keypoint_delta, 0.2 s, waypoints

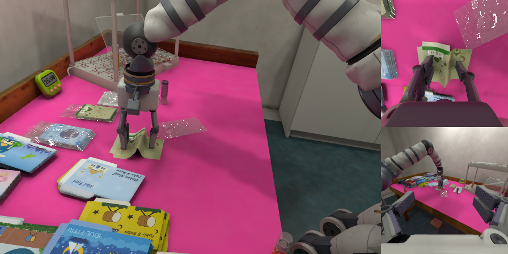R 467 121 830, -92 7 -39, -39 -3 92, 120. L -79 394 547, 0 100 0, 100 0 0, 50. Camera 413, 6 53 84, 99 -11 0

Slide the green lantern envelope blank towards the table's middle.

R499500500 L500500500490500500510500500
